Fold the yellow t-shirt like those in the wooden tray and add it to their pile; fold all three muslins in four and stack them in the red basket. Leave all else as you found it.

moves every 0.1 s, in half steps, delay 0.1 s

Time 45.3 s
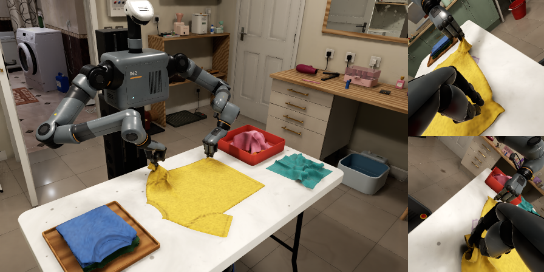C525 R455660525500600500573500568000t509551618i523543618m506546564r486543556e355629525 L514668563500600500573500569000t511458622i524450625m506456574r487460566e529620666

Lt502488496i499509496
Lt503499500i500497501m500500497r500500497
Lt502506503i501490504m500500497r500500497
Lt503494498i500502498
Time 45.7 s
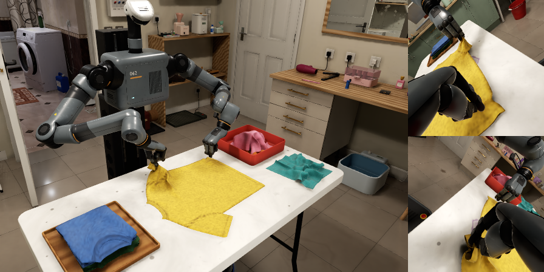C525 R455660525500600500573500568000t509551618i523543618m506546564r486543556e355629525 L514668563500600500573500569000t511451620i523459621m506456572r487460563e529620666

Lt501501501i501492503m500501503
Lt497520504i502475507m500500521r500500501
Lt498545505i505446505m500474547r500500503
Lt500553501i505449502m500450548r500500505
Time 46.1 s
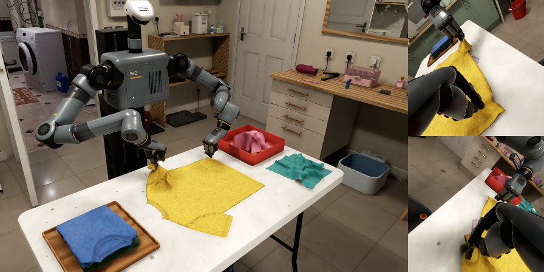C525 R455660525500600500573500568000t509551618i523543618m506546564r486543556e355629525 L514668563500600500573500569000t510454621i524452624m506457576r487460561e529620666

Lt500543496i504460495m500440531r500500505
Lt505525495m500459509r500500503
Li501491497m500481500
Lt505505499m500494499
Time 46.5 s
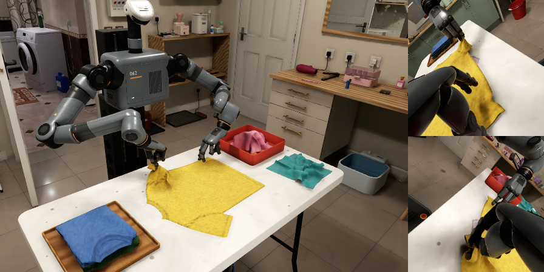C525 R455660525500600500573500568000t509551618i523543618m506546564r486543556e355629525 L514668563500600500573500569095t510509622i529396624m506399625r487460567e529620666

Lt503501501
hold
Lt501500500m500499500
Lt501500500
